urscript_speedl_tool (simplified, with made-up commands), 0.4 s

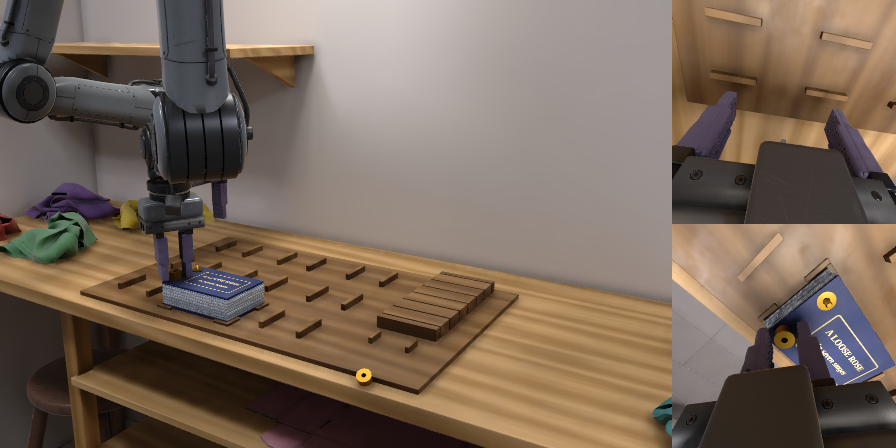R -265 383 1098, 1 100 1, 89 -1 45, 28. L -267 362 1352, 0 100 0, -54 0 -84, 94. Base. Camera 452, 0 27 96, 100 0 0

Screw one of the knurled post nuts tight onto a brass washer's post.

right: speedl(in_tool([0.001, 0.000, -0.001, 0.01, 0.01, -1.97]), a=5)
right: rq_move(180)
left: speedl(in_tool([0.000, 0.000, 0.000, 0.00, 0.00, 0.00]), a=5)
left: rq_move(0)
set_base([0.000, 0.000, 0.000])
